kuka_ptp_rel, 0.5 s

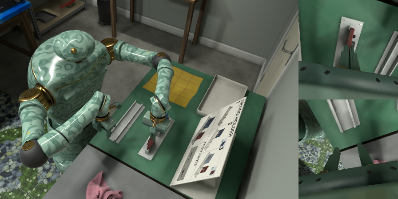R joints 127 38 -88 128 144 -112 38, 428 -122 96, 0 0 -100, 100 -1 0, 43. L joints 121 12 -90 75 -111 105 128, 612 3 85, 1 -14 -99, -99 -13 0, 1. Torso joints 117. Base. Camera 911 -545 1042, -35 56 -75, 81 58 6

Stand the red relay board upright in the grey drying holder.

R: PTP_REL {A1 -0.02, A2 0.01, A3 0.00, A4 -0.08, A5 0.01, A6 -0.03, A7 -0.07}
L: PTP_REL {A1 -0.56, A2 -0.16, A3 -0.31, A4 -0.02, A5 -0.36, A6 -0.55, A7 0.32}
L: GRIP(21.8)
